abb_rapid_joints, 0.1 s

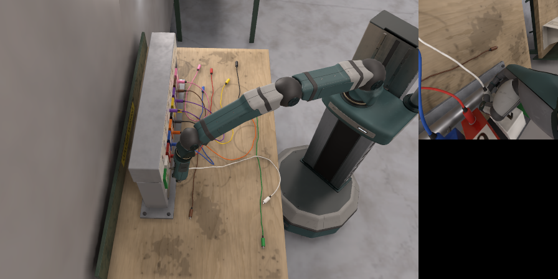R joints 21 76 37 47 -84, 745 -299 107, 0 -64 -77, 56 64 -53, 3, tips 18 34 106, 19 57 108, 6 45 62. Torso joints 703. Base. Camera 1082 280 1340, -36 -40 -84, -74 67 0
MoveAbsJ [21.1,75.8,36.6,46.7,-84.1], vmax, fine, tool0;
g_MoveTo 2.6;
Set_thumb [18.0,33.7,106.3];
Set_index [18.6,57.4,107.8];
Set_middle [6.5,45.0,62.4];
Set_torso [703.1];
Set_base [0.0,0.0,0.0];

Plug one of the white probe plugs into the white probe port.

MoveAbsJ [21.2,76.1,36.1,46.9,-84.1], vmax, fine, tool0;
g_MoveTo 0.0;
Set_thumb [18.0,44.1,101.4];
Set_index [20.8,45.9,100.8];
Set_middle [6.5,44.8,62.6];
